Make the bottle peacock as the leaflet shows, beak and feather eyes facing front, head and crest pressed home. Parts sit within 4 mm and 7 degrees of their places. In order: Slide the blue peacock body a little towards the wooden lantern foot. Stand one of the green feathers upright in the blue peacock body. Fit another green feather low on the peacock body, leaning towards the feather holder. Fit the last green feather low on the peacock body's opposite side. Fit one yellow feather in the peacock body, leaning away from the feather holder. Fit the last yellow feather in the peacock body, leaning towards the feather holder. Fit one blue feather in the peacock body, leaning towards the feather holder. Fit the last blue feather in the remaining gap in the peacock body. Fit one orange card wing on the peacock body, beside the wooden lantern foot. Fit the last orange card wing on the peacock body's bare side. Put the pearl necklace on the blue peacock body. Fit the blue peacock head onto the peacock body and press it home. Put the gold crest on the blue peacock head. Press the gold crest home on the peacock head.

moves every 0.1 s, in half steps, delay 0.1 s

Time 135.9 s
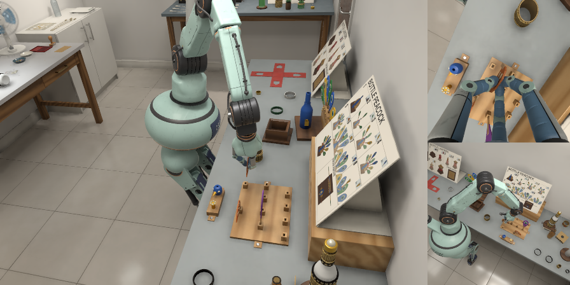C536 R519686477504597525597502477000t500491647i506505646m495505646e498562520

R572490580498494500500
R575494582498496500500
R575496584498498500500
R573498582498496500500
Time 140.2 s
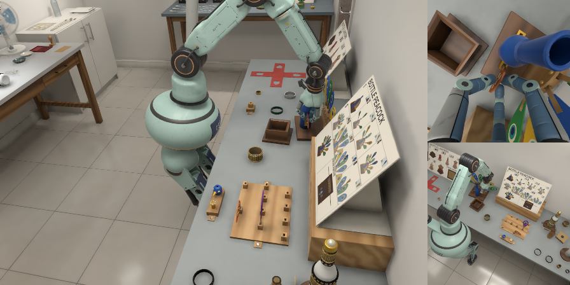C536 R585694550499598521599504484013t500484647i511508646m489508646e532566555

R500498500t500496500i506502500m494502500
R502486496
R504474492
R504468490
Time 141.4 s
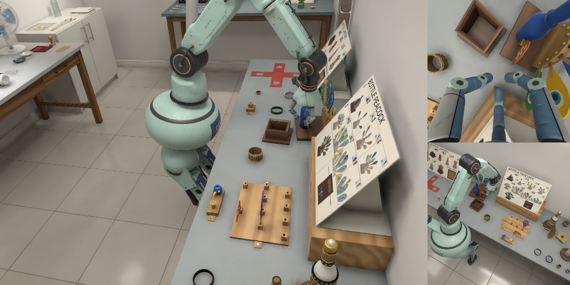C536 R571681527502597522598502482026t500479646i518510646m482510646e518558547

R431496416500502500500
R429500416
R429502416500502500500
R431504416
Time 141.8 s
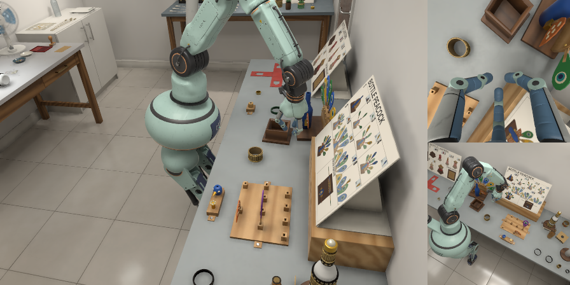C536 R557681511503597523598502481026t500479646i518510646m482510646e514557541

R431504418500502500500
R429504418
R431504416500502500500
R431506414
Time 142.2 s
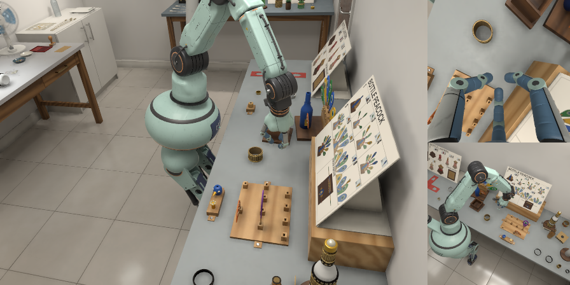C536 R540682491504597524598501479026t500479646i518510646m482510646e506559529

R431510416500502500500
R431510416
R433510416500502500500
R435512416
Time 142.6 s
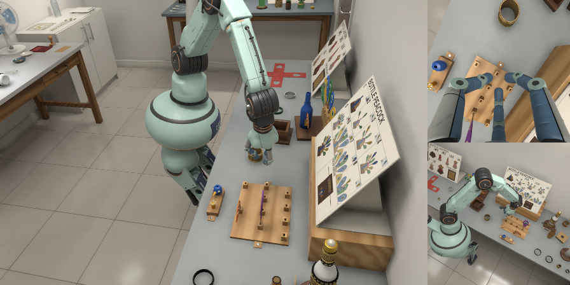C536 R527684475505597524598501478026t500479646i518510646m482510646e502563521

R435516412500502500500
R439520412502502498500
R443524410
R451528412500502498500
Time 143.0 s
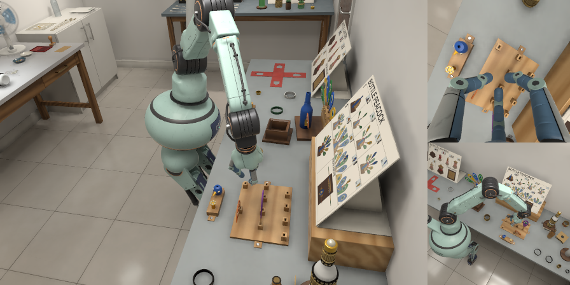C536 R513687456506596526597500477026t500479646i518510646m482510646e496571509

R460532423
R474534441500502500500
R485536462
R495538480
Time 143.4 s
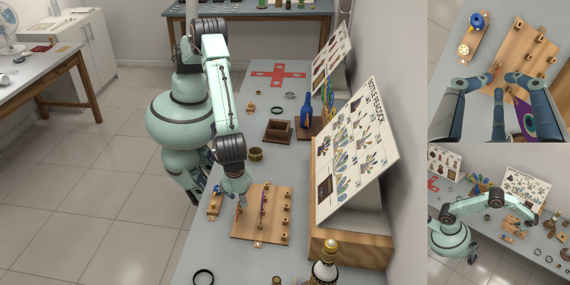C536 R505695440507596527597499475026t500479646i518510646m482510646e490586495

R500536494
R502534504
R502530508
R502520506
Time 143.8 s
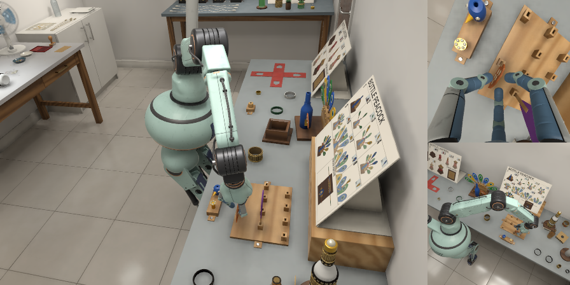C536 R505703440507596526597499475026t500479646i518510646m482510646e491591493

hold
hold
hold
R498500500t500501500i498499500m501499500
R498502498t500506498i493496497m507496497
